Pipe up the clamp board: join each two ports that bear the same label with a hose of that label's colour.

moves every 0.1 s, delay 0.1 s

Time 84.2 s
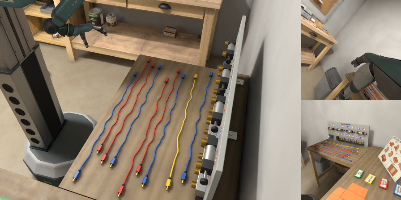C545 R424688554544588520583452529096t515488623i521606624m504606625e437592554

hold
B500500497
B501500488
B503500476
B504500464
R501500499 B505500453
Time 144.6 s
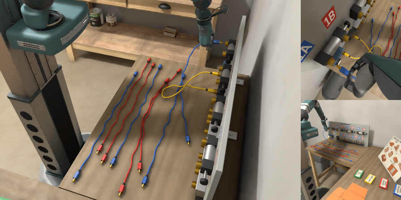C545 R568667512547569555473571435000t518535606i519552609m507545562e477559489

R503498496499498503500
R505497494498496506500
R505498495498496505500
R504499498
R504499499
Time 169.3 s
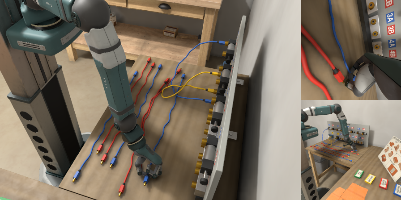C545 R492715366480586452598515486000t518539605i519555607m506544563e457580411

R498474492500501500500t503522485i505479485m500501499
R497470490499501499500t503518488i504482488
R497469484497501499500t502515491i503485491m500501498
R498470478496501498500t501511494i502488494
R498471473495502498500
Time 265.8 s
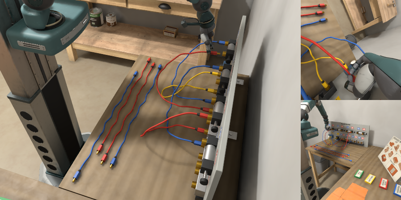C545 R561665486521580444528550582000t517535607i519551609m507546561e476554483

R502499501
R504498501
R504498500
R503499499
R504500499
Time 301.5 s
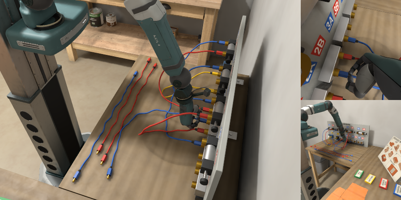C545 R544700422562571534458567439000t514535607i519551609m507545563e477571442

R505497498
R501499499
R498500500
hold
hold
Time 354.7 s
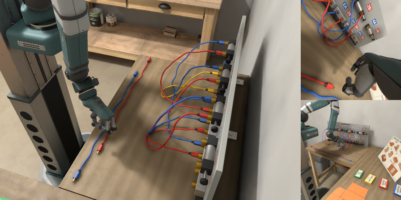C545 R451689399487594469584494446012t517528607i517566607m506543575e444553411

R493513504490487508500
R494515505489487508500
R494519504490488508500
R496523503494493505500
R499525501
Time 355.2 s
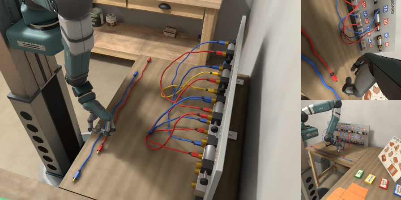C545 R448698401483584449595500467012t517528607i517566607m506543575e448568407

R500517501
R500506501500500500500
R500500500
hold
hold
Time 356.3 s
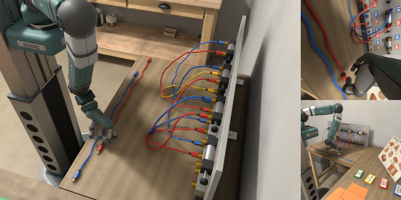C545 R447709401480584449596506472012t517528607i517566607m506543575e449579405

R500515500
R500508501
hold
Ri500500501
R500501500
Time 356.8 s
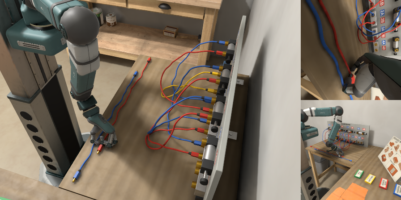C545 R448715401479584449596508473011t517528607i517566607m506543575e450585405

Rt500504500i500496501
R499502500t500505500
R499503500i500496501
Ri500495501
hold
Rt500501500i500495501
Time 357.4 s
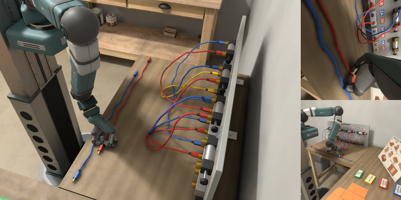C545 R448715400479584449596508473005t517533607i518562608m506543575e450585405

Rt500502500i501495500
Ri501495500
Rt500503499i501495500
Rt501507495i501492496m500500498
Rt502515490i503485491m500500497
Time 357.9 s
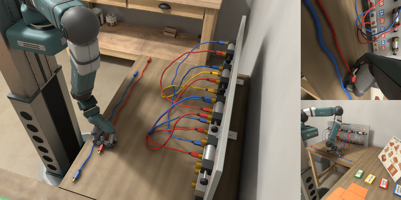C545 R448715400479584449596508473001t517535607i518559608m506543574e450585405

Rt503521485i505479485m500500497
Rt503520487m500500497
Rt503519489i504482489m500500497
Rm500500497
R499502500i504481489m500500497
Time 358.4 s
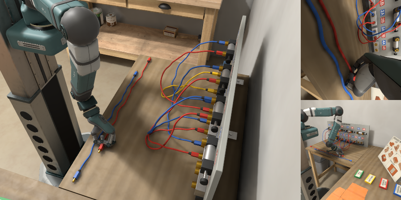C545 R448715401479584449596508473000t518540603i519556605m507543570e450585405

Rt503519488m500500497
R499500500
R500490502500499501500m500500497
R502479504500498501500
R508469503499494503500t503517490i504482490m500500497
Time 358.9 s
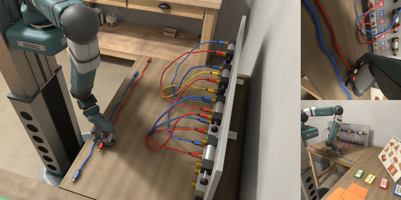C545 R448713401479584449596509475000t518539604i519556606m507543565e450583405

R514466500499490506500t502514492i503485492m500500497
R521471495499487509500t501510495i502489495m500501498
R525477490498485510500t501509495i502490495
R528478487498484510500m500502500
R531477485498484511500
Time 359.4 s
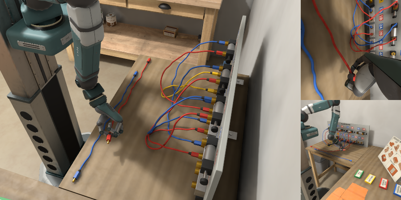C545 R458697399480579443597522496000t518538605i520556607m507544562e452562413

R534476482498484511500
R536474479498484510500t501511495i501488494
R538473477498485510500t502513493i502486492
R539473475498485510500t502516491i502484490
R539476474498484511500t503518489i503482488
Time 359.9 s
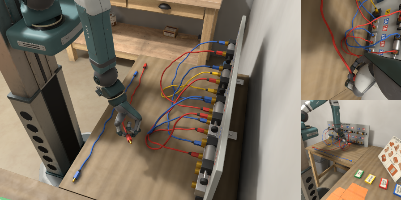C545 R477683387483573434589541522000t518538605i520555607m507545562e451545423

R539481473498484511500t503520487i504480486
R540487471499484510500t504522485i505479484
R539492470499484510500
R539498467499484510500
R538504466499484510500
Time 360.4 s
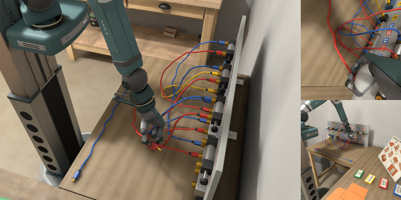C545 R498675371490568428568558545000t518539605i519555607m507545562e452545425

R536509467499484510500
R531514469499484509500
R518523477499483509500
R504533486500483509500
R495540494500485508500
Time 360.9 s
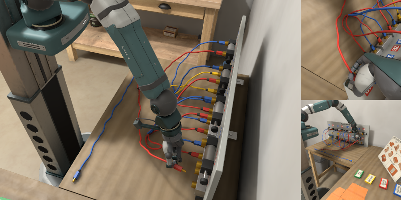C545 R513684355500567426540568561000t518539604i519555607m507545562e459563419

R493542498500487506500
R504532497500491504500t503519489i504482488
R515519494500495501500t502515492i503485491m500500498
R513508496t502511495i503488494
R505502499500500500500t502510495i502489494m500500499
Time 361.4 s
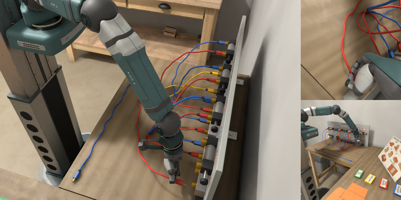C545 R515700353507567426523571567000t517539605i519555607m507545561e462582415

Rm500500501
hold
hold
Rm500500501
hold
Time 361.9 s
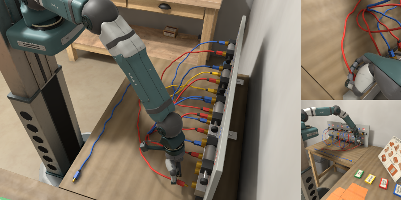C545 R516700352507567427523571567000t518538605i520555608m507545562e462583415

hold
R502497502
R505494504
R505493504
R503496501500500500500
R502499499
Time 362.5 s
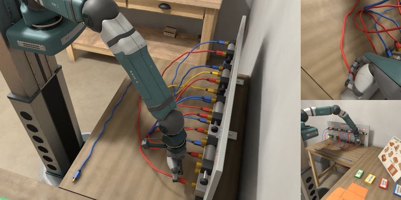C545 R517698354507568427523570567000t518538605i520555608m507545562e462582416

hold
R502500499
R503500499
R504500499
R505500498
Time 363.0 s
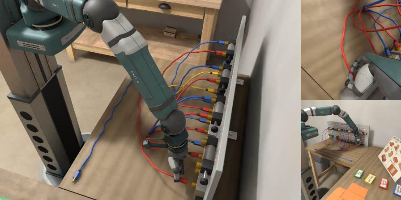C545 R518698353507568427523570567000t518538605i520555608m507545562e463583416

R504500499
R503499499500500500500
Rt502513493i501487492
Rt502515491i502485490
Rt502518490i502483489
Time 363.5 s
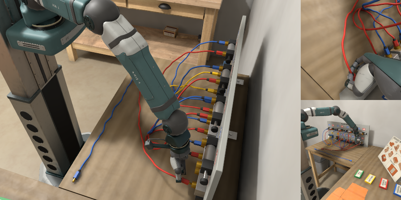C545 R520698353507568427523570567000t518538605i520555607m507545562e463584416

Rt503519488i504481487
Rt504522486i505479485
R503501498t504522485
R505505495
R508505493
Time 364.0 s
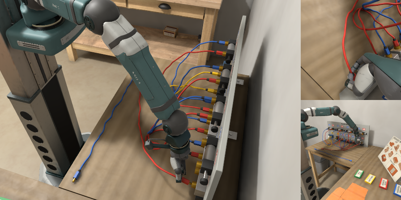C545 R520698353507568427523570567000t518539604i519554607m507545562e463585416

R511502492t503522486
R512499493
R513497493
R513497493t503521487
R512498494
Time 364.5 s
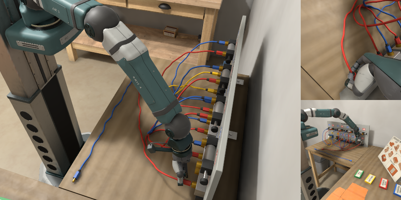C545 R521700351507568427523570568000t518539603i519554606m507545562e463591416

hold
hold
hold
hold
R506496497
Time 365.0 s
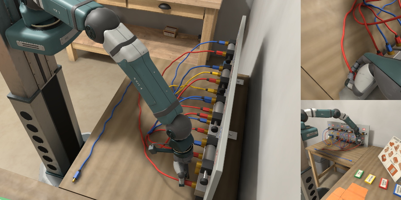C545 R522700351507568427523570568000t519539603i519554605m507545562e463591416

R503497498
R500498500
R498498502
R498499502
hold
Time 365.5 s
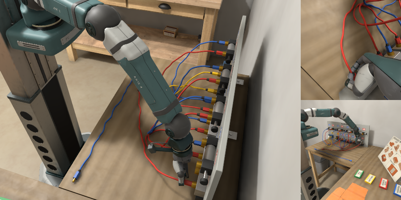C545 R522700351508567427523570567000t518539604i519554607m507545562e463589416

Rt503522486
R499499500
hold
hold
hold
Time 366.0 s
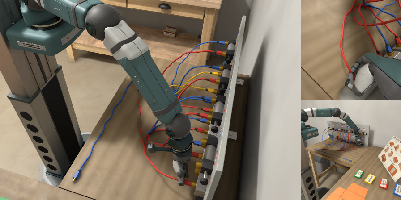C545 R522700351508568427523570567000t518539604i519555607m507545562e463588416

hold
R499500501
hold
hold
Rt503521486
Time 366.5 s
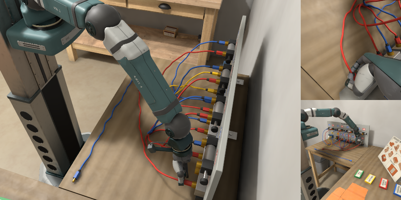C545 R522700351507568427523570567000t518539604i519555607m507545562e463589416

R498500501t502514491i503486490m500499503
Rt500501499i500500498m500499506
R498499502t500490502i499510501m500497509
R498493509500499500500t500488503i498511501m500499509
R499483516t500487503i498511501
R496473518501504498500t499495500i499504500
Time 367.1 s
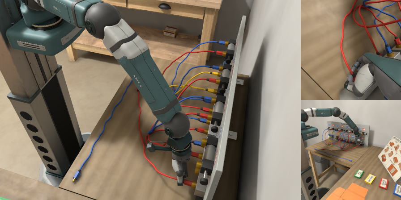C545 R521699352508568427523570567005t518532606i518562607m507543571e463586417

R492467518501511496500
R489464516502515495500t500501499i500499500
R488463515503517495500t500501500
R487463515503517494500
R487465516503517494500
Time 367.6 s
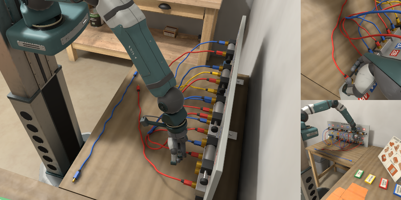C545 R516682362498569428541566563013t517527606i517566608m507543574e461563421

R488469519503517494500
R488474522503517494500
R489480526504517493500
R489485531504517493500
R490491537504516492500
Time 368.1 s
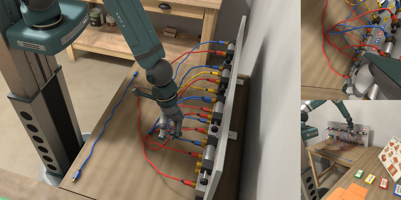C545 R509666373485574434566557549012t517528606i517566608m507543574e455544429

R490497542505516492500
R490501545506515492500
R490502546506515492500
R490502548507515491500
R490503549507514491500
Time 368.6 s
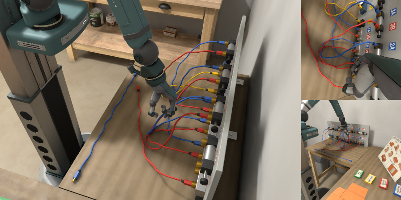C545 R503665396480582447586541531012t517528606i517566608m507543574e452534439

R490503549508514491500
R490503550509514491500
R490503550509513491500
R489505550510513491500
R489507548510513491500
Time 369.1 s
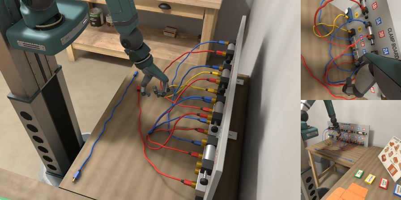C545 R498667423483592464597522511012t517528606i517566608m507543574e451528449

R489509545511512492500
R489512541511512492500
R488515537511513492500
R488518533512513493500
R488521530512512493500
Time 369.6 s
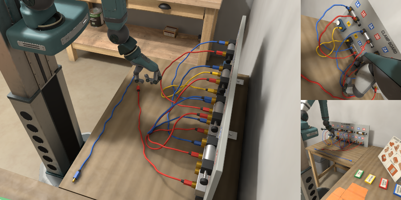C545 R492672446493599486599506490012t517528606i517566608m507543574e457531456

R488522528512512493500
R488522527512512493500
R487523527513512494500
R487523528514511494500
R487523528514510494500
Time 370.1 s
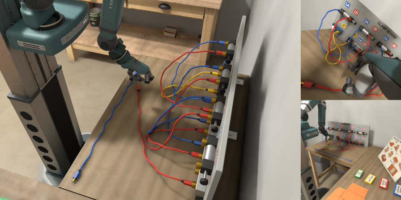C545 R485684462505599509595498468012t517528606i517566608m507543574e470546460

R487524527514510494500
R488526526514509495500
R489528523512507496500
R493528514508504497500
R497525505
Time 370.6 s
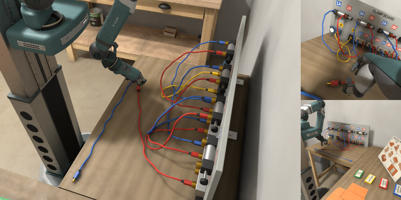C545 R479697477518593531588500452012t517528606i517566608m507543574e482570469

R500515501
R500505500500500500500
hold
hold
hold
R504507501498497501500
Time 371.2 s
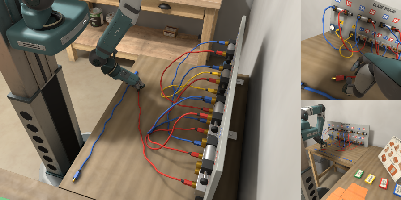C545 R479704478519592534587500451012t517528606i517566608m507543574e484580470

R507515502496494502500
R508519502495493503500
R506520501495494503500
R504519501497496501500
R501516500
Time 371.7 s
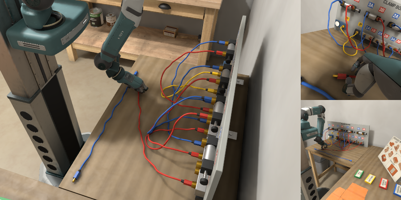C545 R482712479513595529591500459012t517528606i517566608m507543574e485583471

R500510500
hold
hold
Rt500504500i500495500
hold
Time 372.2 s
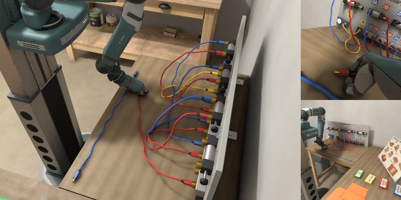C545 R482716479513595528592500460012t517528606i517566608m507543574e485587472

hold
Rt500503501i501495501
hold
Ri501495500
Rt500503500i501495500
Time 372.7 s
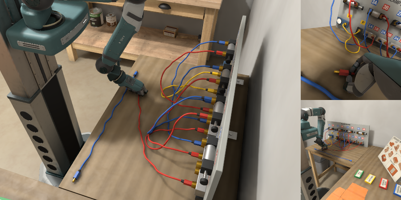C545 R482716479513595528592500460004t518532606i519559608m507543574e485587472

Ri500495500
Rt500504500i500495500
Rt500499500i500499500
Rt501509496i502491495m500500499
Rt502518489i504483488m500500497
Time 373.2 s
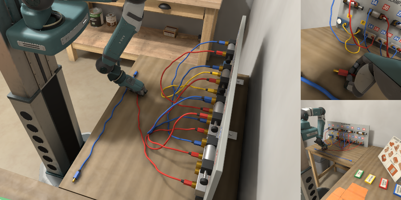C545 R482716479513595528592499460000t518534606i519555608m507543574e485587472

Rt503524485i505479483
Ri504479484m500500497
Rm500500497
Rm500500497
Rt502522486m500500497
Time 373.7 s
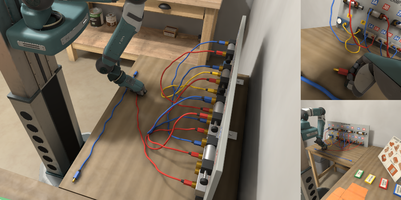C545 R482716479513595528592500460000t519537605i519553607m507543570e485588472

R500499499t502522485m500500497
R500490497500501501500
R501479494500502501500t502521486i505480485m500500497
R502471486501506501500t502518489i504482488m500500497
R503469476502511501500t501514492i503486491m500500497
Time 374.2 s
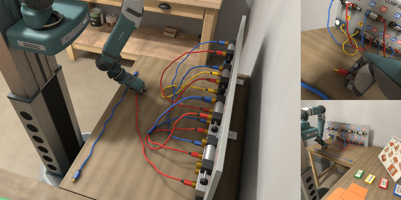C545 R482711477513595528591500458000t519537605i519553607m507544565e485583470

R505473467503515502500t500511495i502489494m500500497
R507478462504517503500m500501498
R508480460504517503500t501511494i502488493
R508480458504518502500m500501500
R507480456504518502500
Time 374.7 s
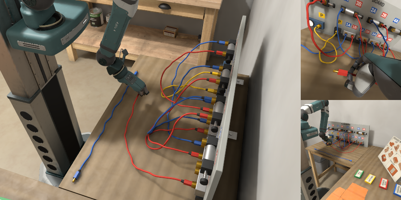C545 R486697459517594530575508434000t518537606i520553608m507544562e478564455

R507480454504517502500
R508479453505517502500t501514492i502486491
R508479452505518502500t501513493i502487492
R508480452506518503500
R508481452506517503500t502514492i503486491
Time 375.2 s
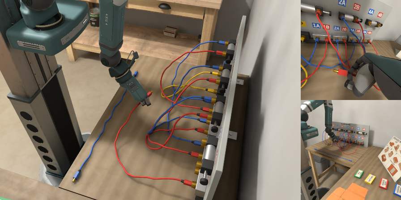C545 R490686435524591532548517414000t518537606i519553608m507545562e465548441

R508482452506517503500t502517490i503484489
R508484452507518503500t502516491
R507486452507518502500t502517490
R507487453507517502500t503519488i504482487
R507488454508517503500t502518489
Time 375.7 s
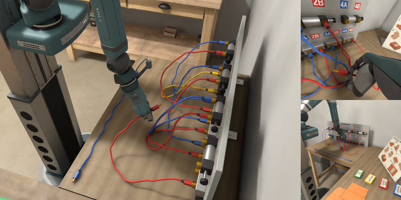C545 R495677410531588535517531407000t518537606i519553608m507545562e453539433

R507489454508517503500t502514492i503486491m500501500
R507490454508517502500t502516490i504484489
R507491454508517502500t502519488i504482487
R508491453508517503500t503521486i505480485
R508490453508517503500t503523484i505479483
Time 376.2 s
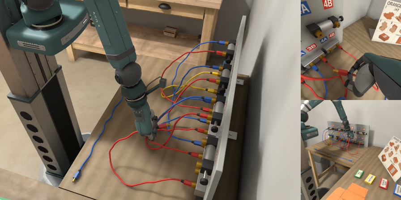C545 R500672386539584538486546412000t518537606i519553608m507546562e448540426

R508490452508517503500t503524483i505478482
R508490452508517503500
R512491454507515503500
R516494460505512502500
R520499472503507501500
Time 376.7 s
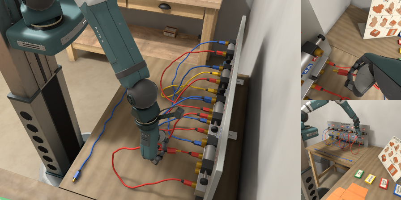C545 R506666361546581537459556428000t518537606i519553608m507546562e448549417

R522502485501501500500
R515502494
hold
Rt503522485i505479484
Rt502519488i504482487m500500499
